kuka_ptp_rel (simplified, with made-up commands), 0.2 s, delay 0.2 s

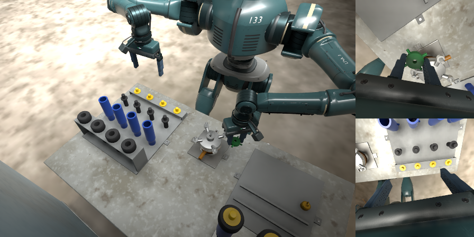R joints 111 70 -94 128 -74 99 -121, 337 -272 1027, -1 -1 -100, 0 -100 1, 110. L joints 87 41 -101 115 -98 80 -65, 392 137 860, 1 0 -100, 64 -77 0, 37. Torso joints 366. Base. Camera 868 186 1537, -54 -34 -77, -48 88 -5

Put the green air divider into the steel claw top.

R: PTP_REL {A1 0.02, A2 -0.07, A3 0.02, A4 0.02, A5 0.03, A6 0.02, A7 0.10}
L: PTP_REL {A1 0.06, A2 -6.32, A3 1.07, A4 -3.05, A5 0.72, A6 1.00, A7 4.05}
L: GRIP(32.5)
